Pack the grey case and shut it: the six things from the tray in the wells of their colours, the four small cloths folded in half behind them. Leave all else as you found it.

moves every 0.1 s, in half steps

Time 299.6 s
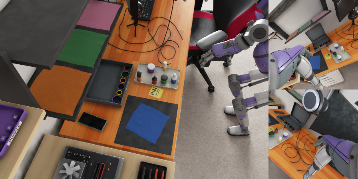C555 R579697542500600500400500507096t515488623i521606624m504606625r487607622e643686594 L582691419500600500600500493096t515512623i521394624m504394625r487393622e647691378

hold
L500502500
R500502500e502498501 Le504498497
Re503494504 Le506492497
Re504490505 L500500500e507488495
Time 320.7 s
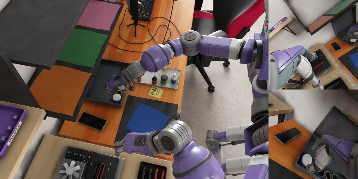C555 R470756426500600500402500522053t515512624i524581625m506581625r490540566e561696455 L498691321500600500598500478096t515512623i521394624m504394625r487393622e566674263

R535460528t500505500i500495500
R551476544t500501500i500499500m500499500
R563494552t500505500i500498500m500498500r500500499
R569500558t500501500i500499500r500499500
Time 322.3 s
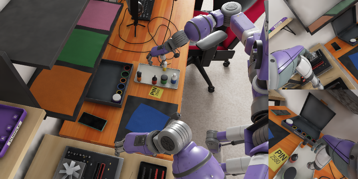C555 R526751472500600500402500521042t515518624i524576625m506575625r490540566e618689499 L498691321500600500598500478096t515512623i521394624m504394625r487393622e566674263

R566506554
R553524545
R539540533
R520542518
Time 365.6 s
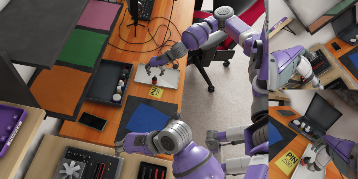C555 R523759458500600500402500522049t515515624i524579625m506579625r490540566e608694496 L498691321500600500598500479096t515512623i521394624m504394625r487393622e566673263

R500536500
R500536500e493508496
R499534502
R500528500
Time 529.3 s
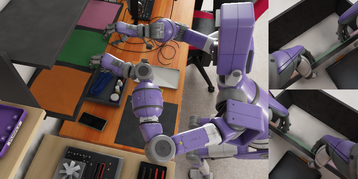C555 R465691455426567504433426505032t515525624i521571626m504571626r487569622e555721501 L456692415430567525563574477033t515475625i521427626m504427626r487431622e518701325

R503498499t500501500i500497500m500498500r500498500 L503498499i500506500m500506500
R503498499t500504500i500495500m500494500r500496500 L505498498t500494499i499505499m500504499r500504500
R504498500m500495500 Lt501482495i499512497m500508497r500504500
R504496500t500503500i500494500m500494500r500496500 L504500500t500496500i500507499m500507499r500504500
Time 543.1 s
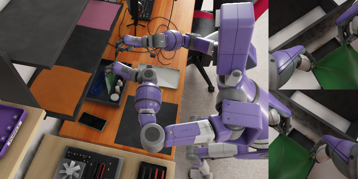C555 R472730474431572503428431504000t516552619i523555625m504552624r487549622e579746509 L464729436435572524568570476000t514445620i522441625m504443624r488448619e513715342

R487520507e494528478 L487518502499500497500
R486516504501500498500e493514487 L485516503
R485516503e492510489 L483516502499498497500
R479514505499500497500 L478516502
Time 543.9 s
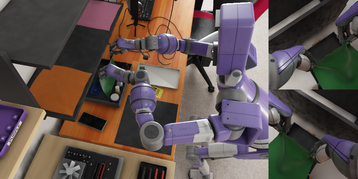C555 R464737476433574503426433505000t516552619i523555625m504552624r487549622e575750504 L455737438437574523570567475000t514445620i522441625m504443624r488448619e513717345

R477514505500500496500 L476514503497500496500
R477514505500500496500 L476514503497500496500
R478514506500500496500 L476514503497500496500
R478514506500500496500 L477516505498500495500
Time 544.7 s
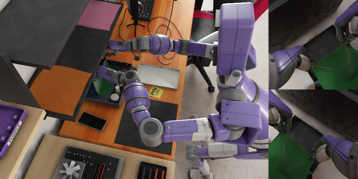C555 R454744478439579504421439505000t516552619i523555626m504552624r487549622e568748500 L445743440442579521574561473000t514445620i522441625m504443624r488448619e512719350

R478516506500500496500 L477514504499498497500
R477516505500500496500 L476514503497500496500
R477516505500500496500 L476518503498500495500
R477516505498500495500 L475518504498500495500
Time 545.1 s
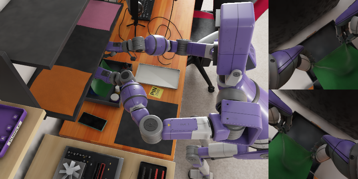C555 R449747479442581503419442505000t516552619i523555626m504552624r487549622e565747498 L440747441445581520576559473000t514445620i522441625m504443624r488448619e512718353

R476520507499500493500 L474518506498500495500
R476520507501500494500 L473520503497500494500
R477518505500500496500t504522486 L474520502497498494500
R486510504499500497500 L485512503
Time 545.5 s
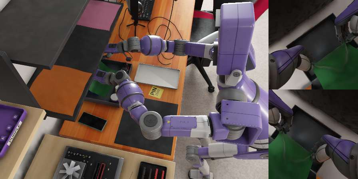C555 R444751480445584503417445506000t516553619i523556626m504552625r487549622e561745496 L435751442448584518579555472000t514445620i522441625m504443624r488448619e512719358

R496504503m501491495 L496502500501500498500
hold
hold
hold
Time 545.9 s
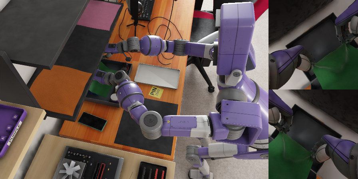C555 R444752480445584503416445505000t516553619i523556626m504552624r487549622e560745496 L435751442449584519579554472000t514445620i522441625m504443624r488448619e513719358

hold
hold
hold
hold
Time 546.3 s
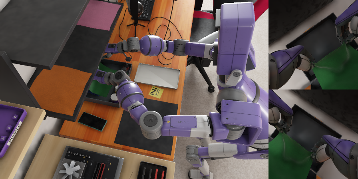C555 R444752480445584503416445506000t516553619i523556626m504552625r487549622e560745496 L435751442449584519579554472000t514445620i522441625m504443624r488448619e513719358

hold
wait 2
L498500499
hold
hold
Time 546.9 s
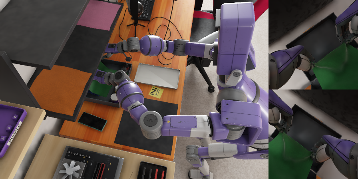C555 R444752480445584503416445506000t517553619i523557626m504550624r487549622e560745496 L435751442449584519579554472000t514445620i522441625m504443624r488448619e513719358

hold
Ri496475488
hold
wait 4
R500500500t503521487
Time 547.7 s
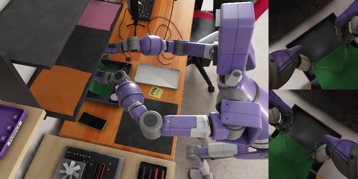C555 R444752480445584503416445506000t517554619i523558626m504549623r487549622e560745496 L435751442449584519579554472000t514445620i522441625m504443624r488448619e513719358

hold
hold
hold
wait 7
R499506502501500498500 L500506500
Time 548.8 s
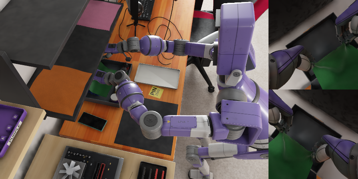C555 R444752480445584503416445506000t517554619i523558626m504549623r487549622e560745496 L435751442449584519579554472000t514445620i522441625m504443624r488448619e513719358

R497512501499500497500 L497512501498500499500
R497514501499500497500 L496516500
R499514502 L500514500499500497500
R507510499500500496500e502494508 L508510498498500495500
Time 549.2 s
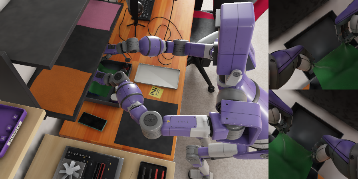C555 R443754480447585503416447505000t517554619i523558626m504549623r487549622e560745495 L434754442450585518580553471000t514445620i522441625m504443624r488448619e513721359

R515504497499500493500e505488516 L514504496498500495500
R518500496499500493500e507488517 L518502496498500495500e498488492
R518502496499500493500e507488515 L518502496498500492500e498488492
R520508497500500491500 L519504494498500492500e499494490
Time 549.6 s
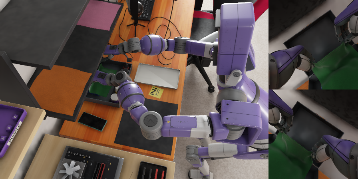C555 R447755479451587502413451506000t517554619i523558626m504549623r487549622e562742498 L438755441454587517582549471000t514445620i522441625m504443624r488448619e512719357

R523512496500500491500 L522510494498500492500
R523514495500500491500 L523514495496500491500
R525514496499500490500 L525514496496500491500
R523518496500500488500 L522518494497500489500
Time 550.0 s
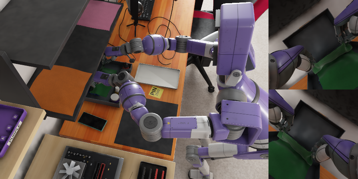C555 R452758478457590502410457506000t517554619i523558626m504549623r487549622e564743500 L443758440459590515585543470000t514445620i522441625m504443624r488448619e512719355

R518520496500500487500 L519522494496500486500
R516522495499500486500 L516524495494500485500
R515522497499500486500 L515522497493500487500
R514524499499500486500 L513522498495500488500
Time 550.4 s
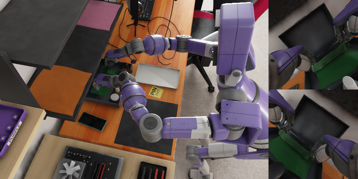C555 R456763477465594501406465506000t517554619i523558626m504549623r487549622e564742501 L447762439467594512588535468000t514444620i522441625m504443624r488448619e512720355

R510522499500500488500 L510522499497500489500
R508522498500500488500 L508522498497500489500
R508520498500500488500 L508520498497500489500
R505512498 L505512498e499494502
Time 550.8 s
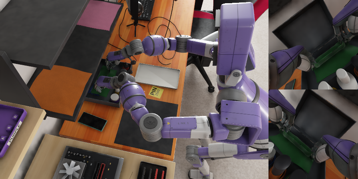C555 R459768477475597501403475506000t517554619i523558626m504549623r487549622e564742501 L450768439476597509591525467000t514444620i522441625m504443624r488448619e513721356

hold
hold
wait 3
Ri496475488 Lt506477485
Rt501510494i497482492m501500499r500504500 Lt504488492i498515493m501504498r499496501
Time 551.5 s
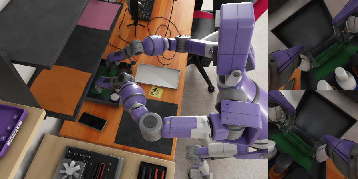C555 R459768477475597501403475506000t517554619i524558626m504549623r487549622e564742501 L450768439477597509591525467000t514444620i522441625m504443624r488448619e512720356

Rt499489503i498497498m500510502r500511500 Lt502511501i499502498m500496500r499489502
Rt498474506i498507499m500515502r500516501 Lt502523504i500493500m500490501
Rt498470506i499510499m500517503r501511500 Lt501529505i500491501m500489502r500489501
Rt498470505i498509499m500518503r500509500 Lt500529504i499491501m500491502r500493500
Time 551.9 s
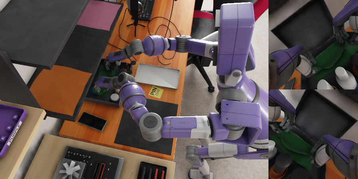C555 R459768477476597501403476506020t516530624i522566625m504564625r488564622e564742501 L450768438477597509591525467019t516467624i522434625m504434625r488435621e512720356

Rt499488501i499505500m500507501r500505499 Lt499513502i499496501m500497501r500495500
Rt500499500i499500500m500501500 Lt500503500i499500500
Lt500497500m500501500
Rt500503500i500499500
hold
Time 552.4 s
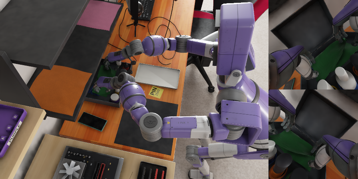C555 R459768477476597501403476506027t515525624i521567625m504568625r487568621e564742501 L450768439477597509591525467027t515474624i521433626m504432625r487432621e512720356

L503500499
R503500499
hold
hold
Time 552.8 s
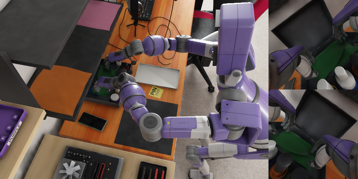C555 R459768477475597501403475506027t515526624i521568625m504568625r487568621e564742501 L451768438477597509591525467026t515474624i521433626m504432625r487432621e512720356

hold
R500498500 L501498498
R503496499 L503496499
R505492498 L505492498
R508490498 L507490499
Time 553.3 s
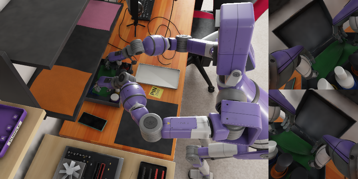C555 R460767476476597501403476506027t515526624i521568625m504568625r487568621e564742501 L451767438477597509591525467026t515474624i521433626m504432625r487432621e512719355

R508490498 L508490498
R507492499 L507492499
R505492498 L505492498
R503494499
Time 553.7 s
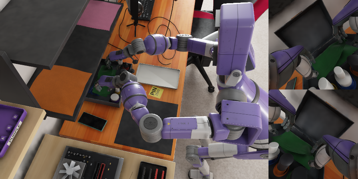C555 R462766476475597501403475506027t515526624i521568625m504568625r487568621e565742502 L453765438477597509591525467026t515474624i521433626m504432625r487432621e512719354

L501498498
L500500500498500499500
hold
hold
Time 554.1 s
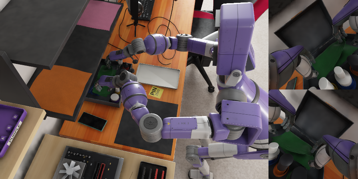C555 R462765476476597501403476506027t515526624i521568625m504568625r487568621e565742502 L453765438477597508591524467026t515474624i521433626m504432625r487432621e512718354

R504498502499500497500 L500496500
R505494503500500496500 L503494499
R507492504500500496500 L503492499
R507494504500500496500 L503494499
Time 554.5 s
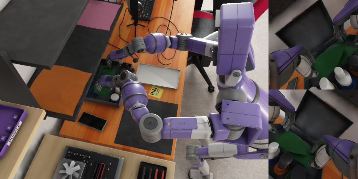C555 R463764477478598501403478506027t515526624i521568625m504568625r487568621e565741503 L453764438477597508591524467026t515474624i521433626m504432625r487432621e512718354

R505494503500500496500 L503494499
R505492503500500496500 L503492499
R505490503 L501490498502500501500
R503488504 L501488498503500504500
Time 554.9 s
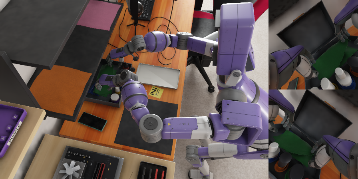C555 R464762477481598501402481506027t515526624i521568625m504568625r487568621e565739503 L454762437477597509591525467026t515474624i521433626m504432625r487432621e512717353

R502486505499500502500 L502486496502500505500
R502486505501500503500 L502486496
R501490503 L501492498501500503500
hold
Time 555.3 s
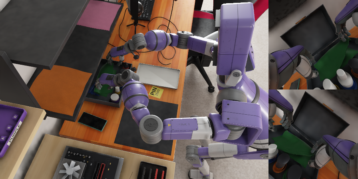C555 R464760478479598501402479506027t515526624i521568625m504568625r487568621e565738504 L454760437474596510590528468026t515474624i521433626m504432625r487432621e512717352

R500500500
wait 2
R497504496
R493506492
R491506491498500499500
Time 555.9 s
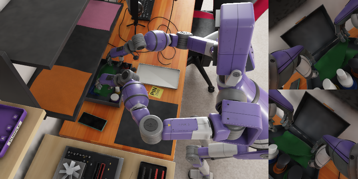C555 R464761477480598501402480506027t515526624i521568625m504568625r487568621e564739503 L454760437474596510590528468026t515474624i521433626m504432625r487432621e512717352

R491504491499500497500
R492506489
R494508490
R495508493
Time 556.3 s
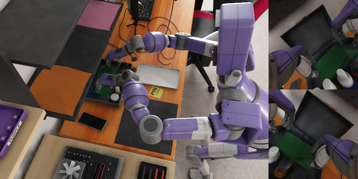C555 R462762475481598501402481506027t515526624i521568625m504568625r487568621e562739502 L454760437474596510590528468026t515474624i521433626m504432625r487432621e512717352

R496510491499500497500
R496510491
R498508492
R497510494
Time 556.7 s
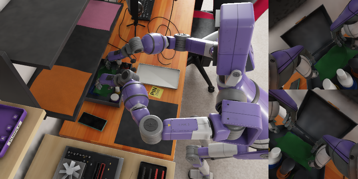C555 R461764473482598501402482507027t515526624i521568625m504568625r487568621e561739500 L454760437474596510590528468026t515474624i521433626m504432625r487432621e512717352

R497510494501500498500
hold
hold
hold
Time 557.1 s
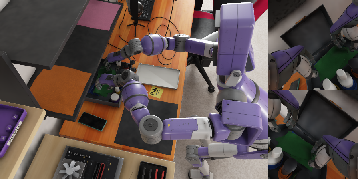C555 R461765473483599501402483506027t515526624i521568625m504568625r487568621e561740499 L454760437474596510590528468026t515474624i521433626m504432625r487432621e512717352

R498504504 L497510510498506492500t500495500i500506500m500505500r500505500
R496508507499498502500 L494522519495512484500
R494510511 L494524524493514483500i500506500m500506500
R496510511 L494524524495514484500t500496500r500504500
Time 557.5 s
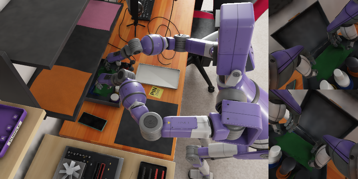C555 R460766474482598500402482506027t515526624i521568625m504568625r487568621e561740500 L453763440482598508590520462018t515470624i521438626m504437625r487436621e512717356

R497510510501498503500 L492524523496514482500t500494498i500505498m500502499
R496510511 L493524521495512484500t500499500i500501500m500501500r500501500
R496514511 L498522517497508489500t500500501i500499500r500501500
R497516510 L500522509498506495500t500501501
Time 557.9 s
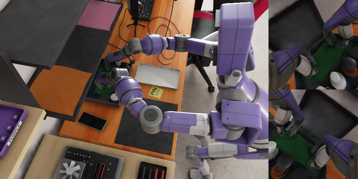C555 R459769476481598501402481505027t515526624i521568625m504568625r487568621e562741500 L453769445495600506588507452012t515467624i521441625m504439625r487439621e513718364

R498520508 L502522505497504496500i500499500
R498518508 L500520504e502502513
R497516505 L500518504
R499512502 L499512502500500500500
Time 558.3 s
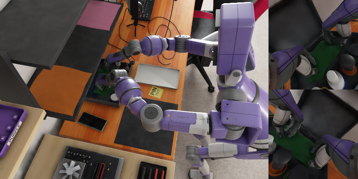C555 R459773478481598501402481505027t515526624i521568625m504568625r487568621e562742500 L453773446497600505587505451012t515466624i521440625m504440625r487440621e513719366

R501510498 L501512498
R500508500 L500510500
hold
L500502500
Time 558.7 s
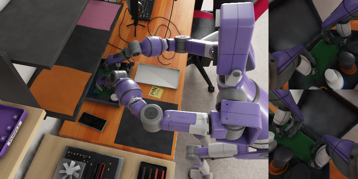C555 R459775478481598501402481505027t515526624i521568625m504568625r487568621e563742500 L453775446497600504587505451012t515466624i521440625m504440625r487440621e514720367

R500500500
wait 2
L498500495
L494500490
L492500489
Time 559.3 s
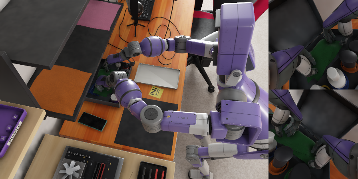C555 R459775478481598501402481505027t515526624i521568625m504568625r487568621e563742500 L452775444497600504587505451012t515466624i521440625m504440625r487440621e513720366

L494500490
L494500490
L495500488
L493500487
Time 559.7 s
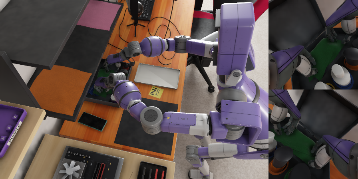C555 R459775478481598501402481505027t515526624i521568625m504568625r487568621e563742500 L451775442497600504587505451012t515466624i521440625m504440625r487440621e513721364

L492500489
L494500490
L495500488
L495500488
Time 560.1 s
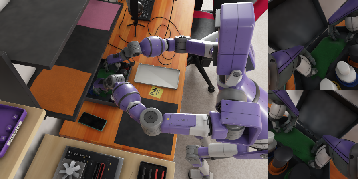C555 R459775478481598501402481505027t515526624i521568625m504568625r487568621e563742500 L449775440497600504587505451012t515466624i521440625m504440625r487440621e513721363

L494500490
hold
L499502497
hold
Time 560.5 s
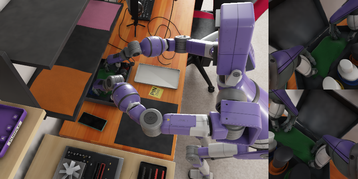C555 R459775478481598501402481505027t515526624i521568625m504568625r487568621e563742500 L449775439497600505587505451012t515466624i521440625m504440625r487440621e513721362

hold
hold
R498492499 L500492500
R498486499499500502500 L498484499
R499482497 L498480499
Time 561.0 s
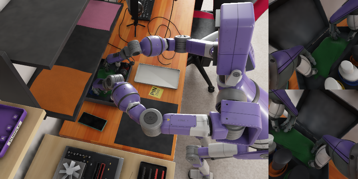C555 R458773478480598500402480505027t515526624i521568625m504568625r487568621e562742500 L449773438497600504587504451012t515466624i521440625m504440625r487440621e513720361

R497482496501500503500 L499482502502500501500t500503500i500497500m500497500r500497500
R495478497500500504500 L500478504503500504500t500509500i500492500m500492500r500491500
R493478496500500504500 L499474506503498504500t500514500i500487500m500487500r500486500
R493478496500500504500e496500495 L498472508503498504500t500514500i500487500m500487500r500487500e497482501
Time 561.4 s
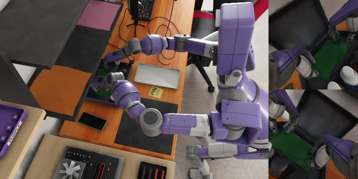C555 R457768477478597500403478505027t515526624i521568625m504568625r487568621e562740500 L448768439495600506587507452031t515476624i521430625m504430625r487429622e513718361

R494480494500500504500 L500476509503498504500
R496488495 L500486504501498503500
hold
R500500500
L500500500
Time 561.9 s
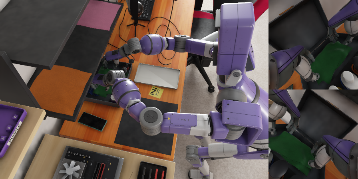C555 R456766476476597500403476505027t515526624i521568625m504568625r487568621e561740499 L448766440493600507588509452044t515483624i521424625m504424625r487424621e512716361

hold
Rt500502500i500498500m500497500r500498500
R498500499t500504500i500495500m500495500r500495500
Rt500504500m500495500
R497500501t500504500i500495500m500495500r500495500
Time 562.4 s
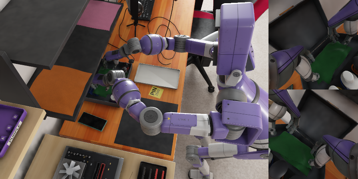C555 R456766476476597500403476505019t515529624i521563625m504563625r487564621e561740499 L448765440494600507588509452044t515483624i521424625m504424625r487424621e512716361

R497500501t500504500i500495500m500495500r500495500
R498498499t500504500i500495500m500495500r500495500
R498498499t500504500i500495500m500495500r500495500
Rt500504500i500495500m500495500r500495500
